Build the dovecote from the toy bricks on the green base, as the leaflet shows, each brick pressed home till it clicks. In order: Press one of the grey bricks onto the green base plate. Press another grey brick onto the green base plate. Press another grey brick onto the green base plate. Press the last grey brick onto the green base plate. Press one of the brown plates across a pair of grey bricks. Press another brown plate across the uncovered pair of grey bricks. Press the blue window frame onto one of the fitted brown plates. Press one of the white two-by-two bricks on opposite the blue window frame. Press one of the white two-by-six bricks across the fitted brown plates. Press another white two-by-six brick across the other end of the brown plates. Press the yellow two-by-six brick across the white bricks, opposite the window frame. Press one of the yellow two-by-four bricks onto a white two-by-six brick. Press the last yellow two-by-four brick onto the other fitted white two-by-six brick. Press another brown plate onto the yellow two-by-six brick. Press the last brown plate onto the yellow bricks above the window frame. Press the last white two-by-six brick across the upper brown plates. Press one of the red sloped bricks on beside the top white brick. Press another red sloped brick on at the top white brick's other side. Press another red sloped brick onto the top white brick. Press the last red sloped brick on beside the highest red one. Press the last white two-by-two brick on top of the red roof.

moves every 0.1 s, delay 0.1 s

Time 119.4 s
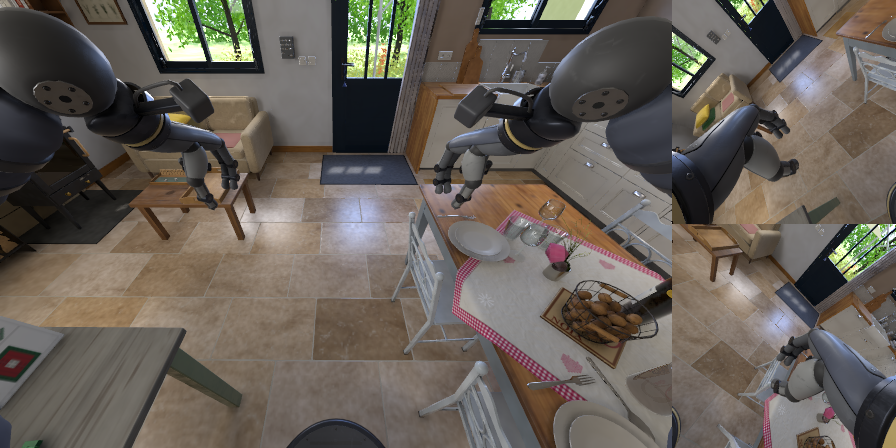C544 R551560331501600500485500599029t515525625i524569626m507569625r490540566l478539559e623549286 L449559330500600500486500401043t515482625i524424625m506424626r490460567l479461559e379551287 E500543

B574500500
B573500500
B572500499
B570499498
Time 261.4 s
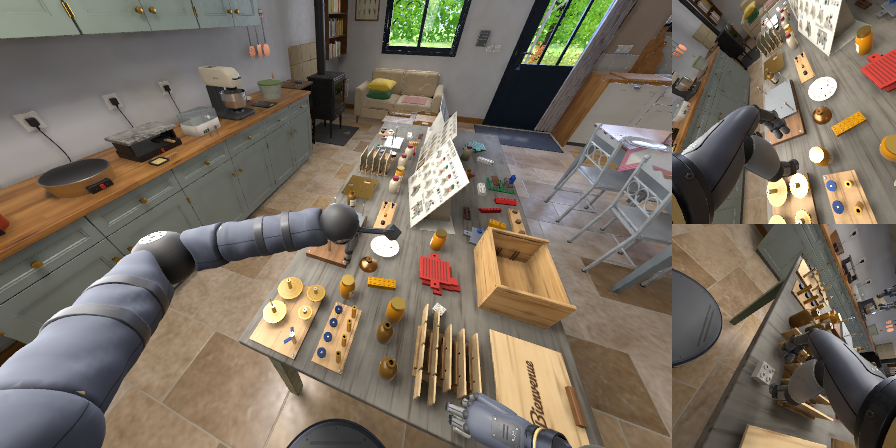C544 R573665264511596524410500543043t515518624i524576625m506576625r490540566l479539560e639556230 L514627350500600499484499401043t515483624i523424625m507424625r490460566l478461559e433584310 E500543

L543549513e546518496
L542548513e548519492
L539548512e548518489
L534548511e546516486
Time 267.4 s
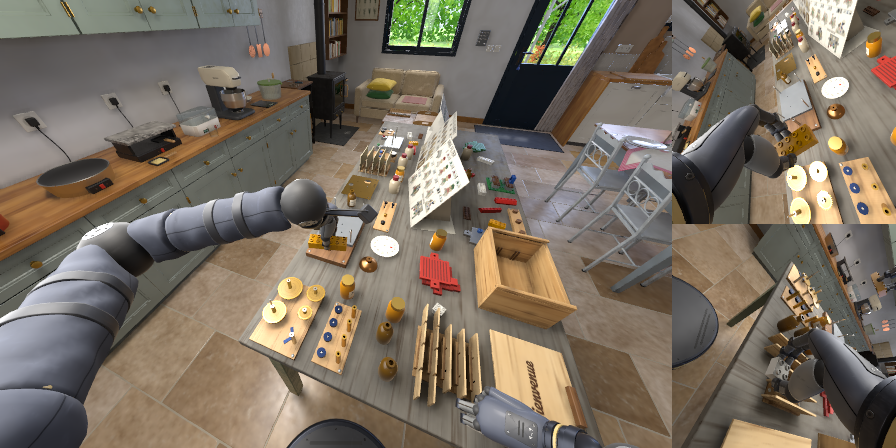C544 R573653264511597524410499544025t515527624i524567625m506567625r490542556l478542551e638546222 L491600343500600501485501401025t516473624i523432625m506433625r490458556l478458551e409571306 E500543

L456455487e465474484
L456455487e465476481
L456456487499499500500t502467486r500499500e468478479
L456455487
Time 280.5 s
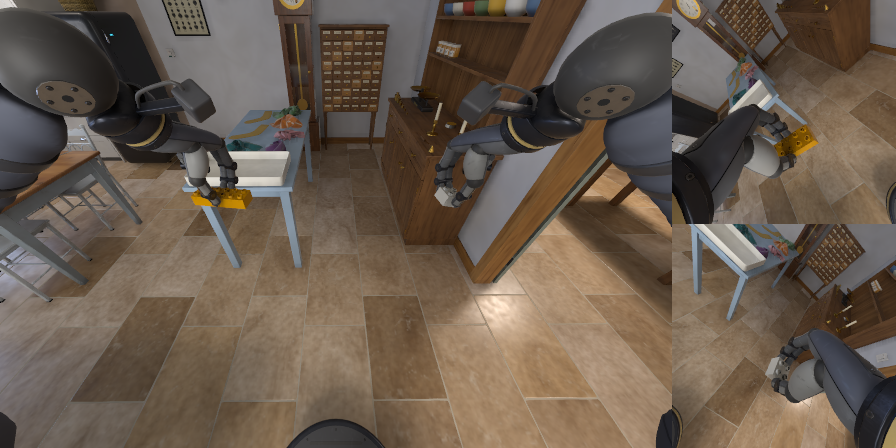C544 R551560330499600500486500599025t514527624i523567625m506567625r490543556l478542551e621554286 L449559330500600500486500401025t515473624i523433625m506433625r490457556l478458551e380552285 E500543

B514500501
hold
B503500501
B506500505
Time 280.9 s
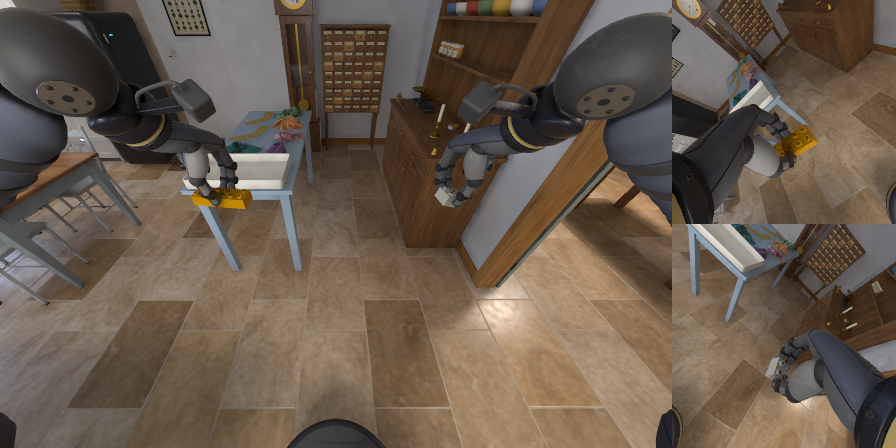C544 R551560330499600500486500599025t514527624i523567625m506567625r490543556l478542551e621554284 L449560330500600500486500401025t515473624i523433625m506433625r490457556l478458551e380552283 E500543

B511500512
B517500521
B522500529
R498501504 B528501537
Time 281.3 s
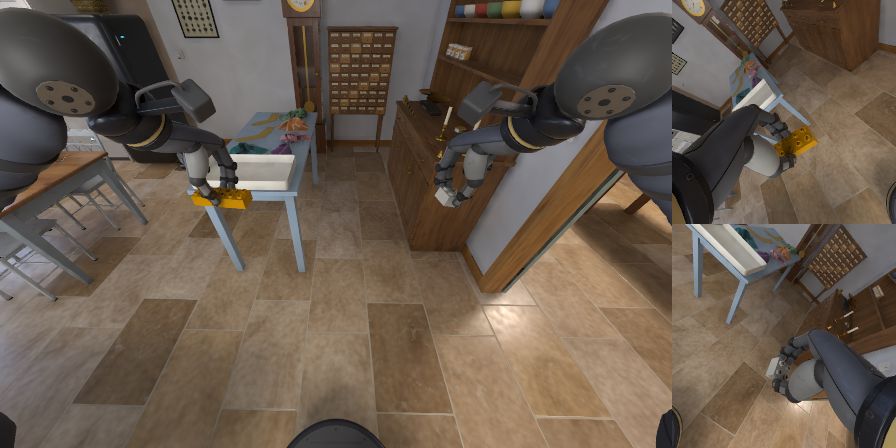C543 R551560330499600500486500599025t514527624i523567625m506567625r490543556l478542551e620554288 L449559330500600500486500401025t515473624i523433625m506433625r490457556l478458551e379552285 E500543

B533501543
R498500500 L498500499 B538501548
L498500500500499500500 B542502554
B546503562
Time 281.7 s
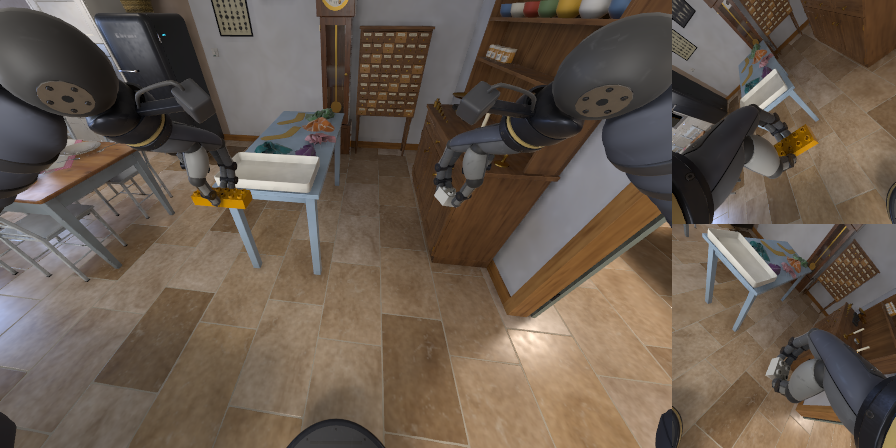C543 R551560330499600500486500599025t514527624i523567625m506567625r490543556l478542551e621554286 L449559330500600500486500401025t515473624i523433625m506433625r490457556l478458551e380552285 E500543

L499501502 B551503566
R497500501 B555504569
L498501501 B558504573
B560505576
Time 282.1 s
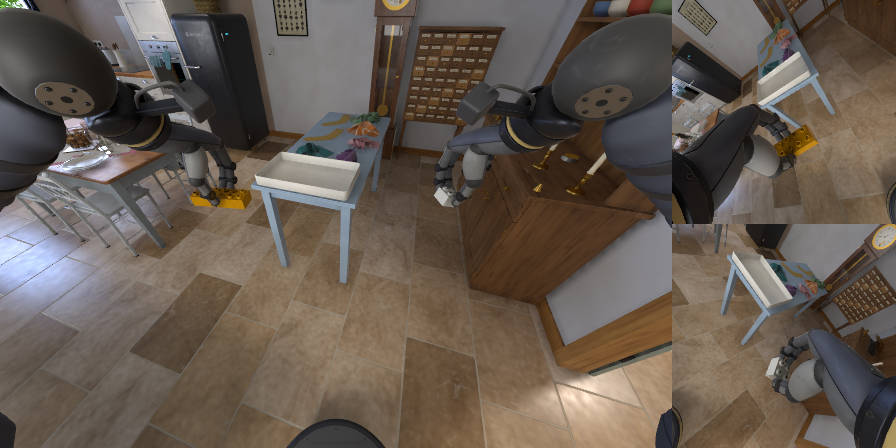C544 R551560330499600500486500599025t514527624i523567625m506567625r490543556l478542551e620554286 L449559330500600500487500401025t515473624i523433625m506433625r490457556l478458551e380552284 E500543

B563505578
B565505581
B566506582
Rt504533487 B568506585
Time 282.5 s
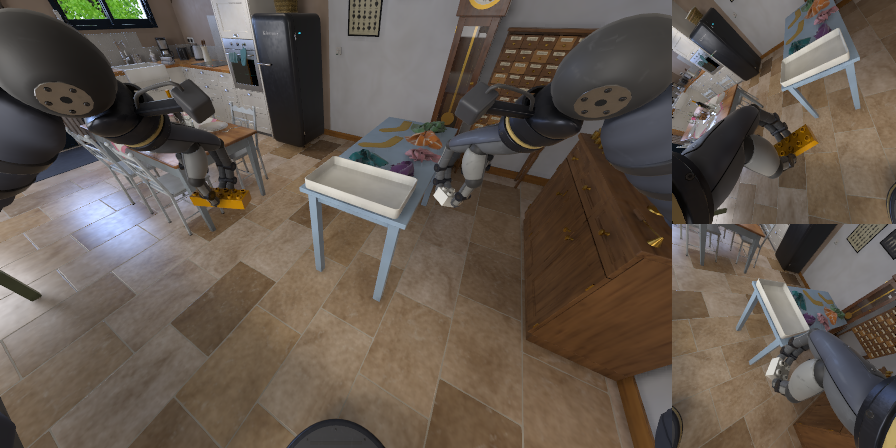C544 R551560330499600500486500599025t514527624i523567625m506567625r490543556l478542551e620554286 L449559330500600500487500401025t515473624i523433625m506433625r490457556l478458551e379552284 E500543

B569506584
B569506583
B568506584
B568506582
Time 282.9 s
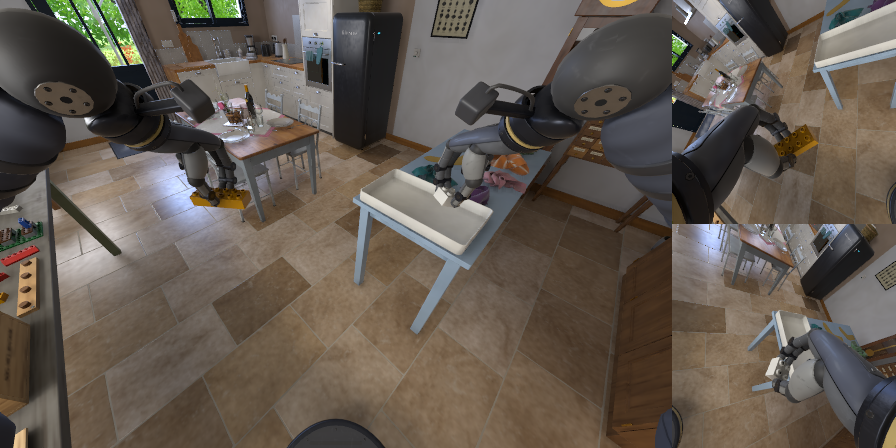C544 R551560330499600500486500599025t514527624i523567625m506567625r490543556l478542551e618554293 L449559330500600500487500401025t515473624i523433625m506433625r490457556l478458551e377552283 E500543

B567506581
B566506579
B563505577
B561505574
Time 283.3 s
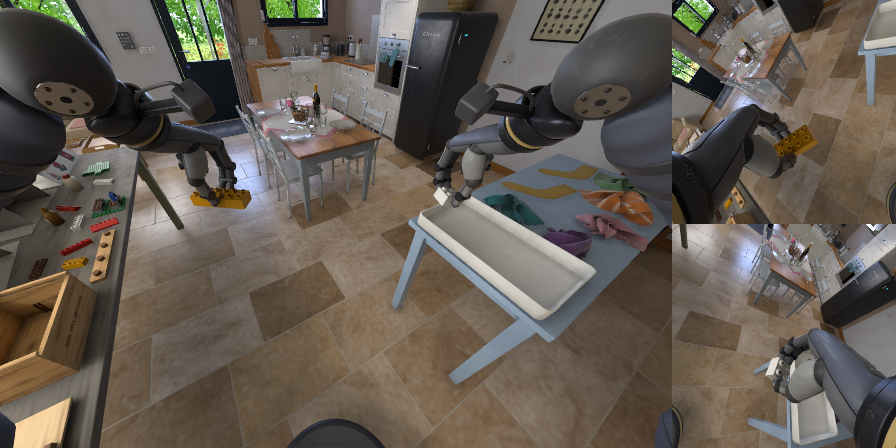C544 R551560330499600500486500599025t514527624i523567625m506567625r490543556l478542551e618554292 L449559330500600500487500401025t515473624i523433625m506433625r490457556l478458551e378552283 E500543

B558505571
B555504567
B551504561
B548504558
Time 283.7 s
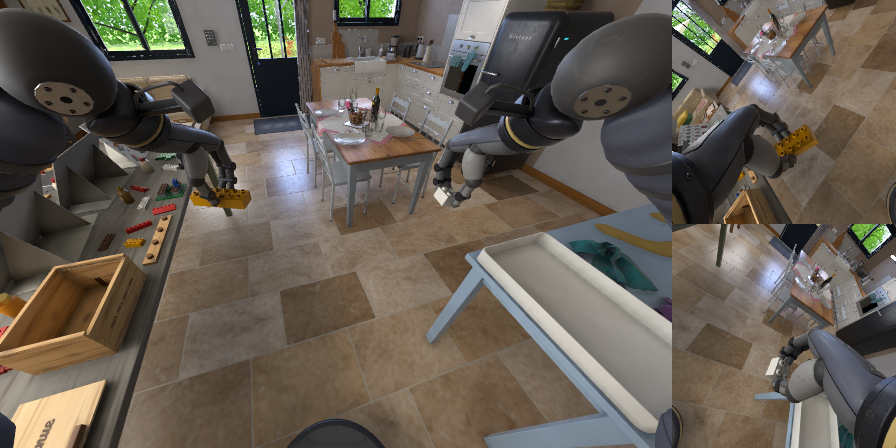C544 R551560330499600500486500599025t514527624i523567625m506567625r490543556l478542551e619554291 L449559330500600500487500401025t515473624i523433625m506433625r490457556l478458551e378552283 E500543

B544503552
B539503545
R501499498 B534502539
L501499498 B529502532
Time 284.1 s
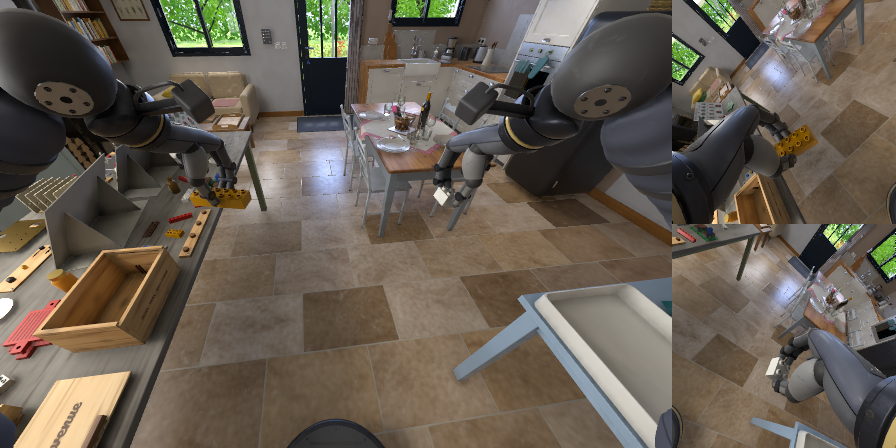C544 R551560330499600500486500599025t514527624i523567625m506567625r490543556l478542551e620554288 L449560330500600500487500401025t515473624i523433625m506433625r490457556l478458551e379552283 E500543

Rt505533487 B524502525
B518501519
B513501512
L502499498t503468488i498518494m499518493 B508501507
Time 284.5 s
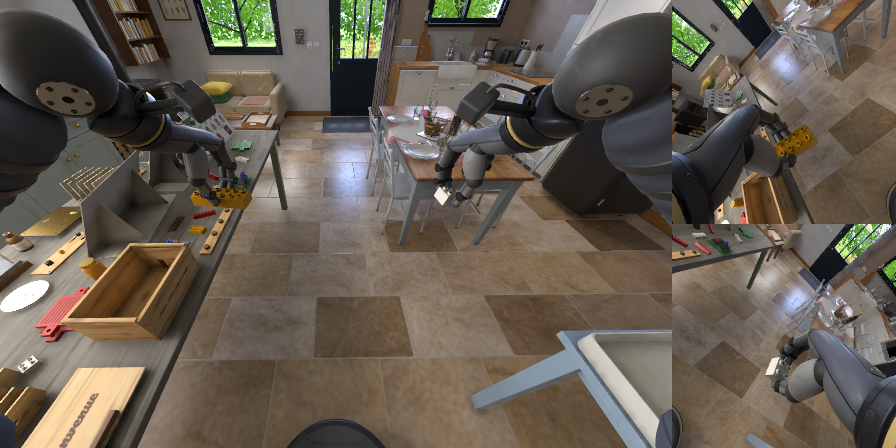C544 R551560330500600500486500599025t515526624i523567625m506567625r490543556l478542551e621554286 L449560330500600500487500401025t515473624i523433625m506433625r490457556l478458551e380552284 E500543

R502499497
hold
hold
hold
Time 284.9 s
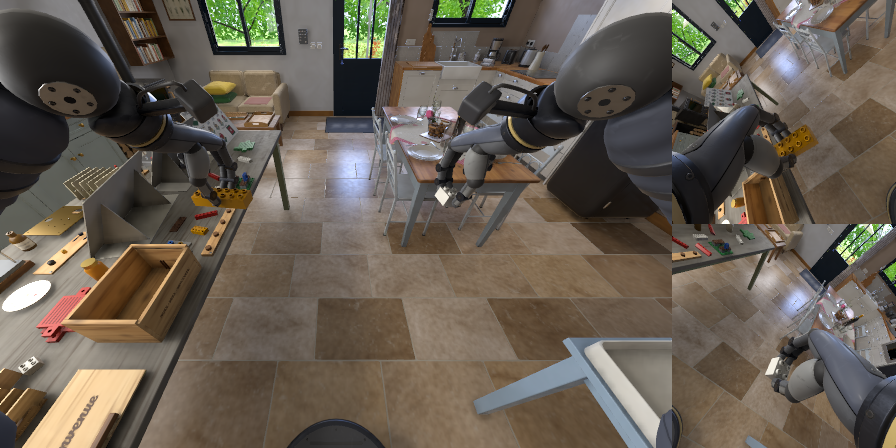C544 R552560330499600500486500599025t515526624i523567625m506567625r490543556l478542551e621554285 L450560330500600500487500401025t515474624i523433625m506433625r490457556l478458551e380552284 E500543

L499500501500501500500
hold
hold
R500500500
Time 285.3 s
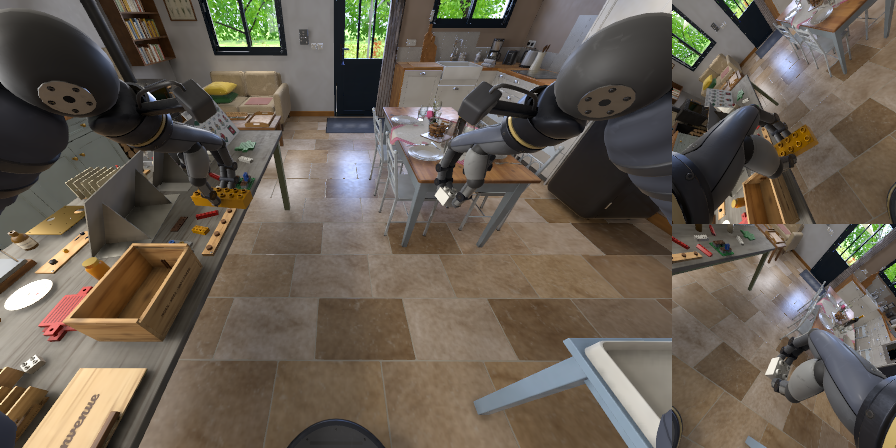C544 R552560330499600500486500599025t515526624i523567625m506567625r490543556l478542551e621554285 L450559330500600500486500401025t515474624i523433625m506433625r490457556l478458551e380552284 E500543

hold
hold
B501500500
B503500500
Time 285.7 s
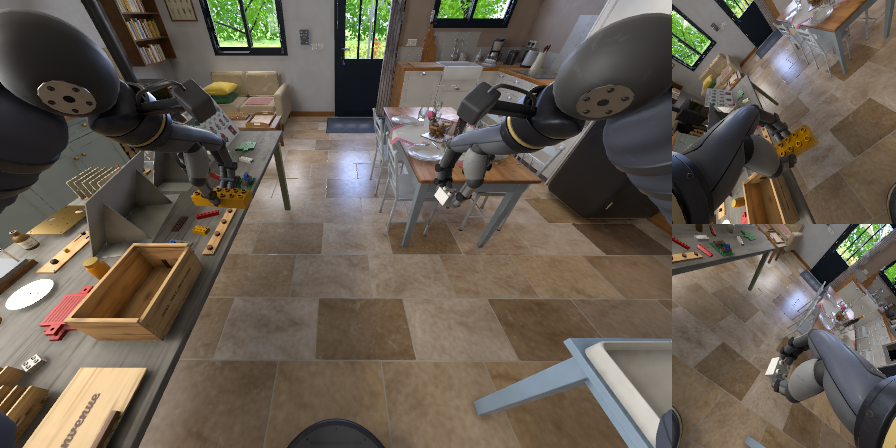C544 R551560330499600500486500599025t515526624i523567625m506567625r490543556l478542551e621554285 L450559330500600500486500401025t515474624i523433625m506433625r490457556l478458551e380552284 E500543

B507500499
B512500498
B518500497
B523500495
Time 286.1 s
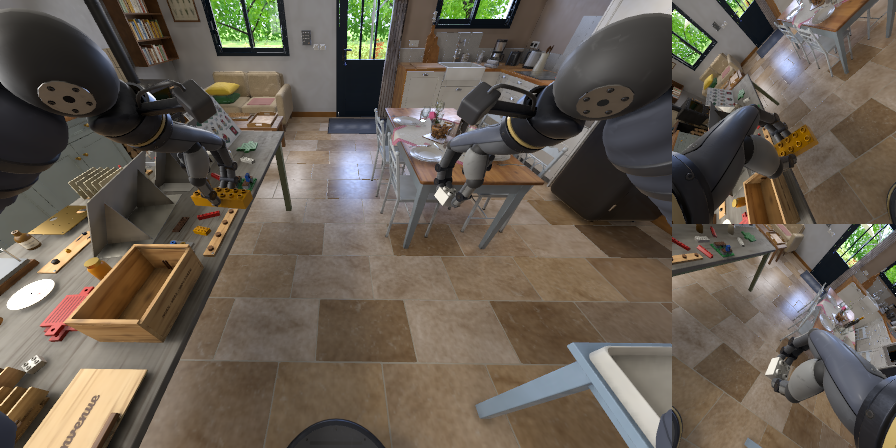C543 R551560330499600500486500599025t515526624i523567625m506567625r490543556l478542551e621554287 L450559330500600500486500401025t515474624i523433625m506433625r490457556l478458551e380552286 E500543

B527500493
B531499492
B535499492
B540499493
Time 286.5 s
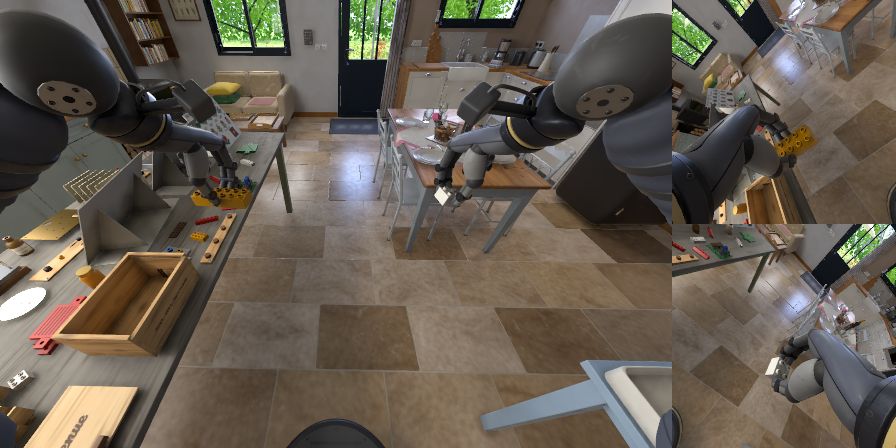C544 R551560330500600500486500599025t515526624i523567625m506567625r490543556l478542551e621554285 L450559330500600500486500401025t515474624i523433625m506433625r490457556l478458551e380552284 E500543

B544499494
B548499494
B552498495
B555498496
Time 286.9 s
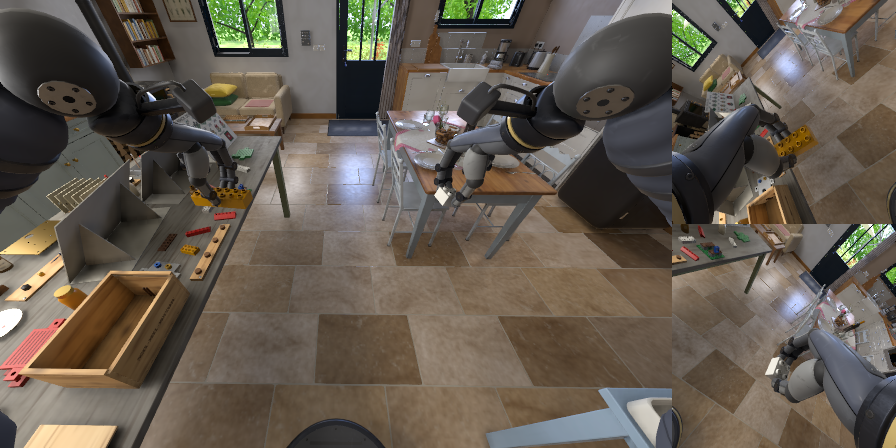C544 R551560330499600500486500599025t515526624i523567625m506567625r490543556l478542551e621554285 L450559330500600500486500401025t515474624i523433625m506433625r490457556l478458551e380552285 E500543

B558498498
B562499500
B565499501
B567499501
